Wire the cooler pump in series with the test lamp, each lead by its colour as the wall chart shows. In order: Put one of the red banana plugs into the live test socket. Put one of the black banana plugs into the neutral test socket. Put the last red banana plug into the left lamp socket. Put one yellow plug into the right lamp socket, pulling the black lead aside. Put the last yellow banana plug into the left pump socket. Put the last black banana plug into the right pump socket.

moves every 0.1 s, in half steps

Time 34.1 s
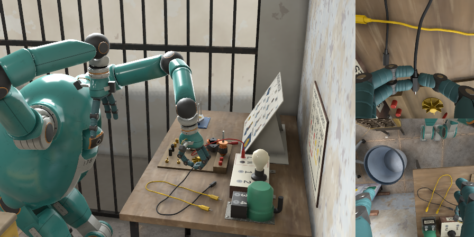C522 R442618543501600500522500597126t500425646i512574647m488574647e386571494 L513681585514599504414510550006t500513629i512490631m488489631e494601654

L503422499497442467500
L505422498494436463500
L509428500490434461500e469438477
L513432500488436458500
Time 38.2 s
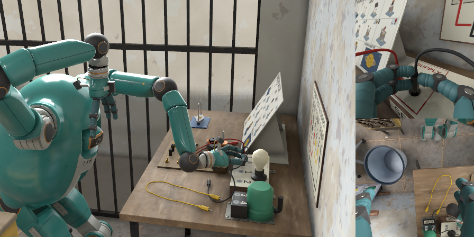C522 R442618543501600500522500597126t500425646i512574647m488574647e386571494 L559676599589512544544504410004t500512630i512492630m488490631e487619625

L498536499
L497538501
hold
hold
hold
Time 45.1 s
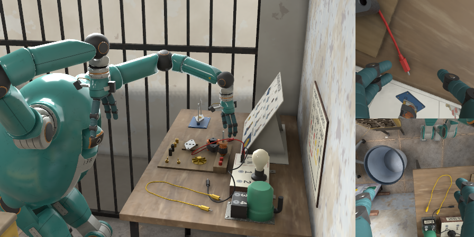C522 R442618543501600500522500597126t500425646i512574647m488574647e386570494 L556683677510599504477498597073t500546646i512455646m488455646e484612709

L503502486t500496496i500505494m500505494
L500506487498500499500t500491491i500513484m500513484
L500506487496500500500t500489487i500512486m500512486
L502504487494500499500t500489488i500510491m500510491
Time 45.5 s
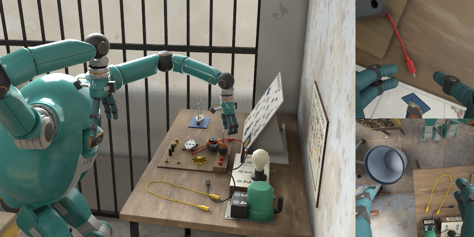C522 R442618543501600500522500597126t500425646i512574647m488574647e386570494 L556684674510599502477500597049t500535635i512469632m488469632e485612708

L503504486495500497500t500492492i500510497m500510497
L502504487496500498500i500506499m500506499
L502504492496500500500t500497499i500505500m500505500
Lt500495500i500504500m500504500
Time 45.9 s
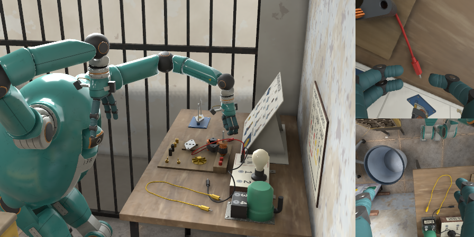C522 R442618543501600500522500597126t500425646i512574647m488574647e386570494 L556685672511599499477503597036t500529629i512476631m488476631e485613708

L500500500t500495500i500501500m500501500
Lt500491498i500503498m500503498
Lt500501500i500501500m500501500
L500502500500496500500t500497498i500506498m500506498
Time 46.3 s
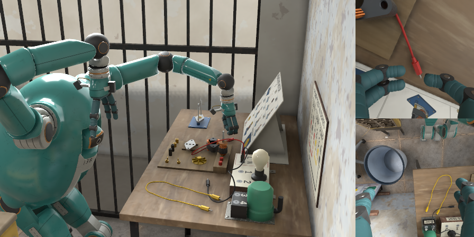C522 R442618543501600500522500597126t500425646i512574647m488574647e386570494 L556685672511599499477504597027t500523629i512479630m488479630e485613708

L498510499500480500500t500501500i500501500m500501500
L499522497502462501500t500496499i500503499m500503499
L497532496503452499500t500501501i500499501m500499501
L496536498501450498500t500498500i500502500m500502500e511504488
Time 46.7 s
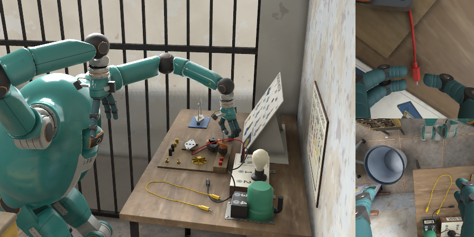C522 R442618543501600500522500597126t500425646i512574647m488574647e386570494 L556689671511599502454503589022t500521628i512482629m488481629e486614707

L498532499500468500500t500499501i500500501m500500501
L501524498500488500500t500497500i500501500m500501500
L500516500t500500501i500499501m500499501
L499512502t500497501i500503501m500503501
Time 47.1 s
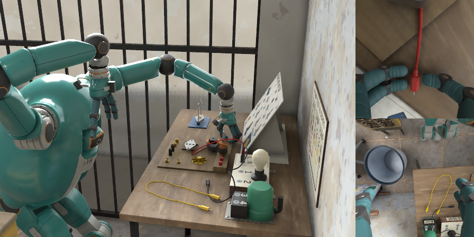C522 R442618543501600500522500597126t500425646i512574647m488574647e386571494 L556695671511599504442503581020t500519629i512482630m488482630e487615705

L500506500t500496501i500504501m500504501
Lt500495500i500505500m500505500
Lt500496500i500505500m500505500
Lt500497500i500505500m500505500
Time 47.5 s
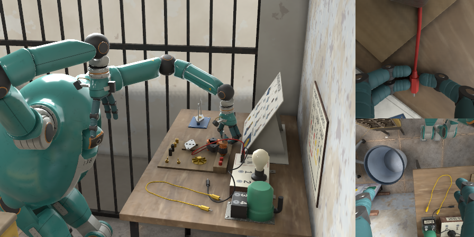C522 R442618543501600500522500597126t500425646i512574647m488574647e386571494 L556695671511599504442503581011t500515629i512487631m488486631e487616705

Lt500497500i500505500m500505500
Lt500502500i500505500m500500499
Lt500500499i500501500m500501499
Lt500497497i500501498m500503498
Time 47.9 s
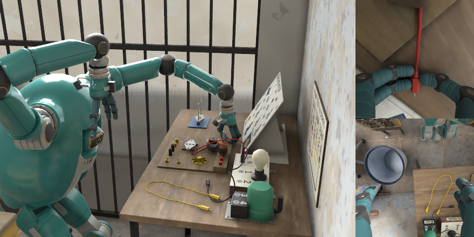C522 R442618543501600500522500597126t500425646i512574647m488574647e386571494 L556695671511599504442503581008t500515630i512491631m488488631e487616705

Lt500495498
Li500501499
L500496500t500497499m500503499
L500488500i500502499
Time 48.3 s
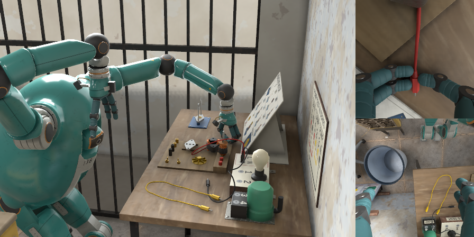C522 R442618543501600500522500597126t500425646i512574647m488574647e386571494 L556695671511599504442503581006t500513629i512490630m488489630e487616705

L500476500
L500466500i500503499m500503499
L500464500
L501470498
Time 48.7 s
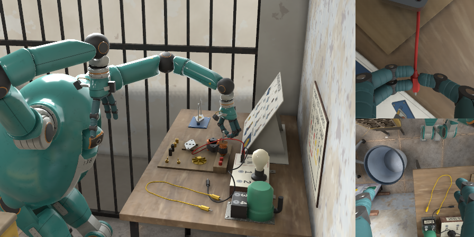C522 R442618543501600500522500597126t500425646i512574647m488574647e386571494 L556688671511599504442503581006t500513629i512491630m488490630e486613706

L500484500
hold
hold
Lt500496498i500503499m500504498
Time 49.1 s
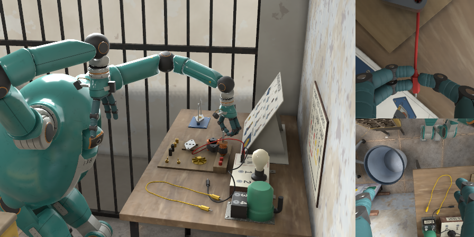C522 R442618543501600500522500597126t500425646i512574647m488574647e386571494 L556687671511599504442503581006t500513629i512491630m488490630e486612706

hold
L498494499500502500500t500495497m500505498
L499480497503506499500t500494497i500504498
L499458497507512495500m500506498
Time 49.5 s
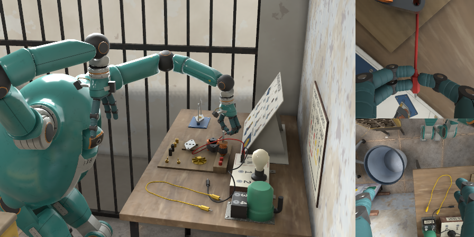C522 R442618543501600500522500597126t500425646i512574647m488574647e386571494 L556685671511599504444503583005t500513629i512491630m488490631e486611706

L496430494516524490500t500493496i500505497m500506497
L496410487524534488500t500492496i500506497m500507496
L496400478533542488500
L497402471539548489500
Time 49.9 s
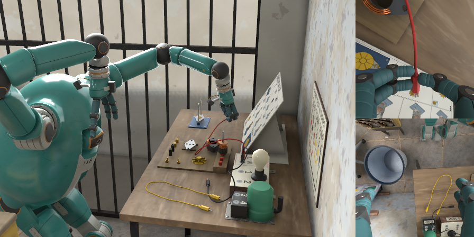C522 R442618543501600500522500597126t500425646i512574647m488574647e386571494 L555664668524595520469489594005t500513630i512491631m488490631e484603706

L499406463545552491500t500491495i500507496m500508496e506452462
L499414457547552495500
L500422451547552499500t500490494i500508496m500509495
L501432445550554503500
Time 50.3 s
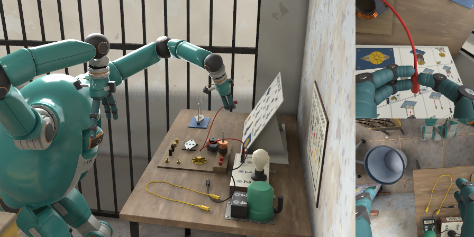C522 R442618543501600500522500597126t500425646i512574647m488574647e386571494 L555648660538585537501460592005t500513630i512491631m488490631e486594697

L502442438553554507500t500489493i500509495m500510494
L501452431554552509500
L501462427554550512500
L499472423556550513500t500488492i500510494m500511494e509478417
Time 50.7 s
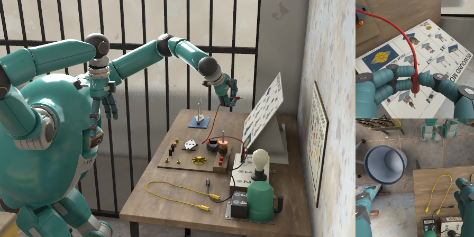C522 R442618543501600500522500597126t500425646i512574647m488574647e386571494 L556636644552568552539427556005t500513630i512492631m488490631e489589682

L496486419557550516500e505482415
L494496419559550517500t500487491i500510493m500512493e502488416
L494506419559548517500
L492514419559548517500
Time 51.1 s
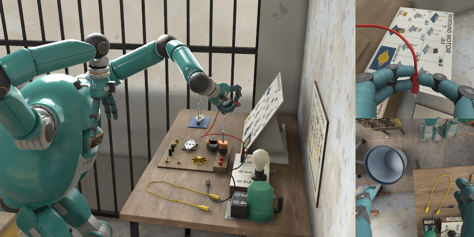C522 R442618543501600500522500597126t500425646i512574647m488574647e386571494 L555634628564552556558419509004t500512630i512492631m488490631e489586663

L489522420561546517500t500486490i500511492m500513492
L488528422562544516500
L487534424562542516500
L487538424562542514500
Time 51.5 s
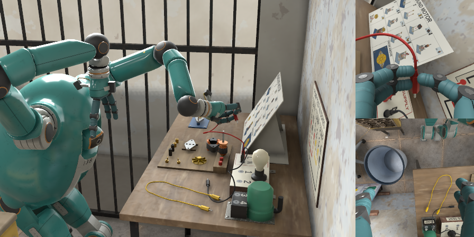C522 R442618543501600500522500597126t500425646i512574647m488574647e386571494 L552641609579532552559439447004t500512629i512492631m488490631e488589647

L487544424563540509500
L487550424563538508500
L490556423563536505500
L495564426562532502500
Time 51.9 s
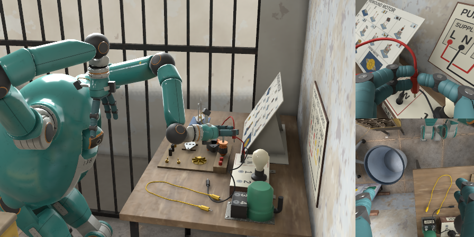C522 R442618543501600500522500597126t500425646i512574647m488574647e386571494 L549652592591513538541475412004t500512629i512492631m488490631e485597630

L502570429558530500500
L514570442548526498500
L524562461535518498500
L528548481521510499500
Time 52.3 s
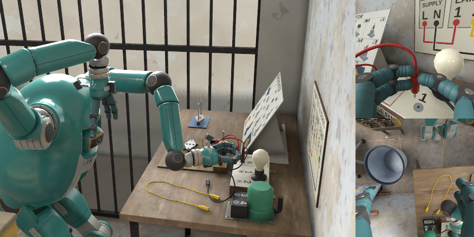C522 R442618543501600500522500597126t500425646i512574647m488574647e386571494 L553666581597501526526505403004t500512629i512492631m488490631e482611618

L522530496509504500500
L513516500
L504506500
Lt500485490i500512493m500514492
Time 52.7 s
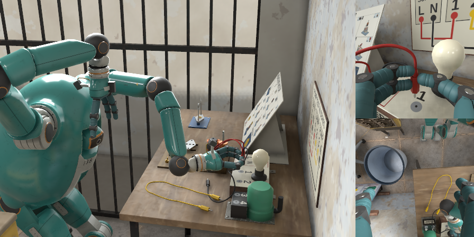C522 R442618543501600500522500597126t500425646i512574647m488574647e386571494 L555669580597500525525507403004t500512629i512492631m488490631e482616617

hold
hold
hold
hold
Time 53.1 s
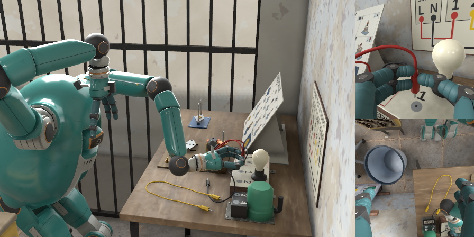C522 R442618543501600500522500597126t500425646i512574647m488574647e386571494 L555669581597500525525507403004t500512630i512492631m488490631e482616617

hold
hold
hold
hold
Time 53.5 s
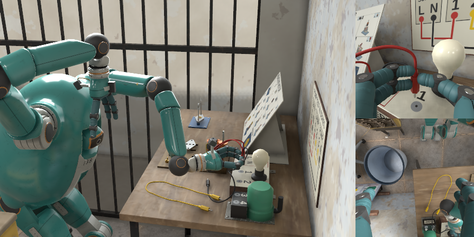C522 R442618543501600500522500597126t500425646i512574647m488574647e386571494 L555669581597500525525507403004t500512630i512492631m488490631e482616617

hold
hold
hold
L500508500498500499500
L501516498496500498500
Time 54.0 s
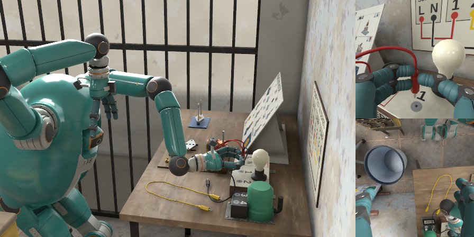C522 R442618543501600500522500597126t500425646i512574647m488574647e386571494 L555669581597500525525506403004t500512630i512492631m488490631e482617617

L499518497496500498500
L498516499496500498500
L500516500
L500516500
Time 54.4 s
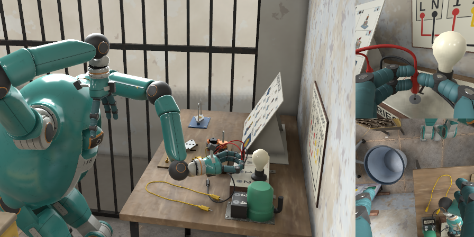C522 R442618543501600500522500597126t500425646i512574647m488574647e386571494 L555673580597500525525504403004t500512630i512492631m488490631e482620617

L500518500
L500522500
L498530499
L498532499
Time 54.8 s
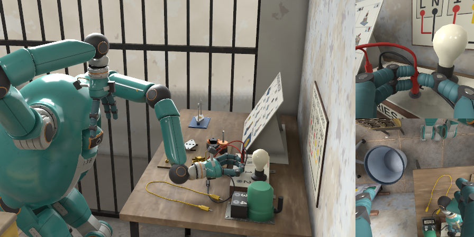C522 R442618543501600500522500597126t500425646i512574647m488574647e386571494 L555675580597499525525504403004t500512630i512492631m488490631e481624616

L498536499
L500534500
hold
hold
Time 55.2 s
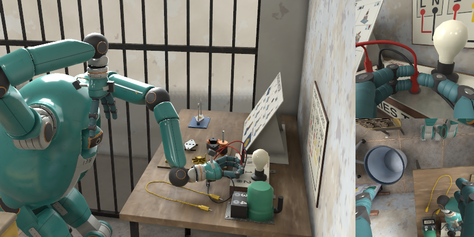C522 R442618543501600500522500597126t500425646i512574647m488574647e386571494 L555677580597498525525503403004t500512630i512492631m488490631e481626616

L500530500
hold
hold
hold
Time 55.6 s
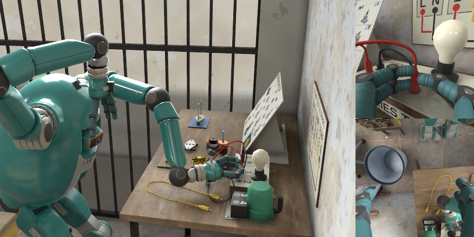C522 R442618543501600500522500597126t500425646i512574647m488574647e386571494 L555677580597498525525503403004t500512629i512492631m488490631e481626616

hold
hold
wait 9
Rt500507500i500493500m500493500 L499514502
Rt500512500i500488500m500488500 L499500502t500485490i500513492
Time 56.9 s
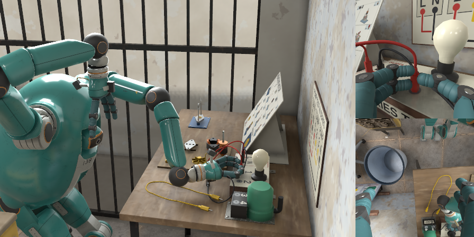C522 R442618543501600500522500597126t500425646i512573647m488573647e386571494 L555677580597498525525503403004t500512630i512492631m488490631e481625616

Rt500511500i500489500m500489500 L500498500t500490493i500508494m500509494
Rt500509499i500490499m500490499 Lt500499498i500498498m500500498
Rt500507500i500489500m500489500 Lt500506499i500491499m500493499
Rt500506500i500489500m500489500 Lt500507500i500490500m500492500
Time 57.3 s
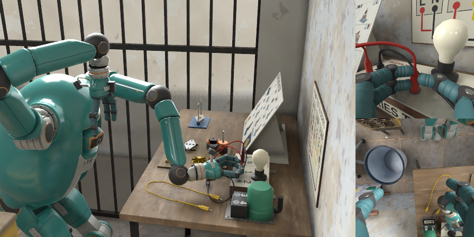C522 R442618543501600500522500597101t500440646i512558647m488558647e386571494 L555677580597500525525504403006t500513629i512490630m488489631e482624616

Rt500506500i500488500m500488500 Lt500507501m500493500
Rt500506499i500489496m500489496 Lt500503500i500497500m500497500
Rt500507500i500489492m500489492 Lt500501500
Rt500508500i500487485m500487485
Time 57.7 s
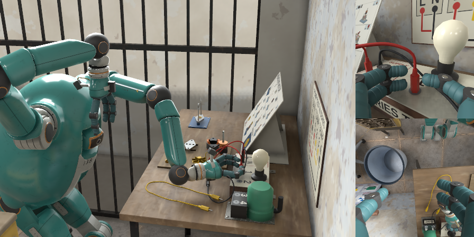C522 R442618543501600500522500597079t500447645i512543645m488543645e386571494 L555677580597500525525504403020t500519629i512482630m488482630e482624616

Rt500509497i500488488m500488488 L494500499
R501502498t500509493i500489492m500489492 L484498496e493490492
R502506492505502498500t500509489i500490497m500490497 L472494493
R506516483513504496500t500512487i500494499m500494499 L467490490
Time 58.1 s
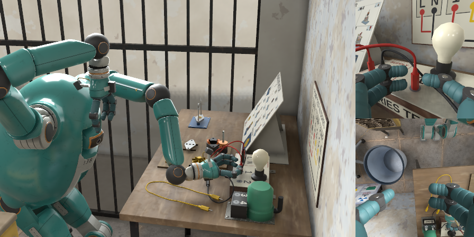C522 R443619542502600501523498597049t500460639i512526631m488526631e386572493 L552676580597500525525504403020t500519629i512482630m488482630e480622615

R513532466524506492500t500511491i500495500m500495500 L473482495499498502500
R520546456533506488500t500508495 L484468505495498504500t500504500i500496500m500496500
R527562455538506483500t500506498 L492454534491494513500t500512500i500487500m500487500
R533576461539504482500t500505500 L491440565485490526500t500516506i500480510m500480510
